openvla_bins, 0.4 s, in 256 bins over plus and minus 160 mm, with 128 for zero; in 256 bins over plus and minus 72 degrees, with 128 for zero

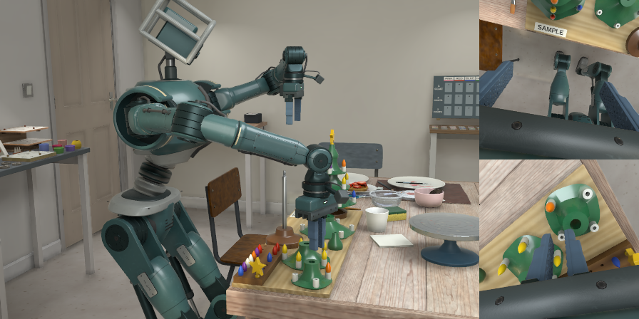R 186 202 1308, 3 98 17, -68 15 -72, 16. L 181 -136 1821, 1 99 17, -31 17 -93, 110. Base. Camera 535, -2 -98 -18

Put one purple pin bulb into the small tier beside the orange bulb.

62 130 151 128 145 131 36 128 128 128 128 128 128 255 128 128 128
